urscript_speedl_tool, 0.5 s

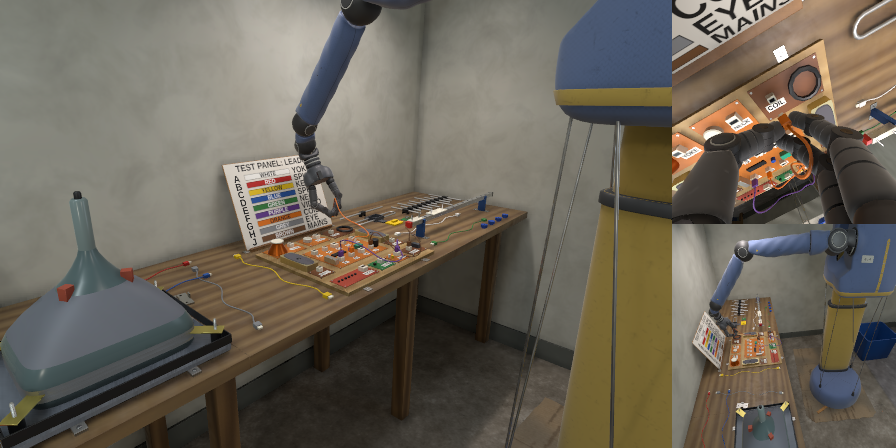R -15 408 1500, 37 90 -22, 91 -30 30, 0, tips 0 -10 175, 15 15 179, -15 0 173. Base. Camera 1232, 0 29 96, 100 0 0

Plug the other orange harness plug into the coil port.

speedl(in_tool([0.020, -0.029, 0.037, -0.13, 0.07, 0.09]), a=5)
rq_move(254)
set_thumb([0.000, 0.000, 0.000])
set_index([0.000, 0.000, 0.000])
set_middle([0.000, 0.000, 0.000])
set_base([0.000, 0.000, 0.000])
